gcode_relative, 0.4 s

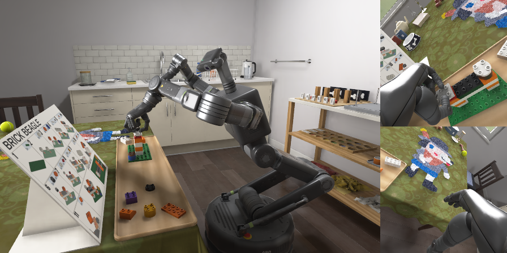R 474 -244 205, 0 0 -100, 100 0 0, 96, tips 15 -12 123, 21 106 124, 4 106 125, -13 107 122, -28 104 102. L 603 206 107, 0 0 -100, -99 -12 0, 8, tips 18 -30 107, 18 -62 108, 6 -44 63, -10 -42 56, -22 -41 51. Base. Camera 507 1195 403, -13 -96 -27, -99 14 -2

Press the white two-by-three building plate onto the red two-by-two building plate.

T1 G91 G1 X-0.2 Y0.4 Z0.2
T2 G91 G1 X0.2 Y1.3 Z-0.7 A-0.1 B0.3 C-1.0 S0.0
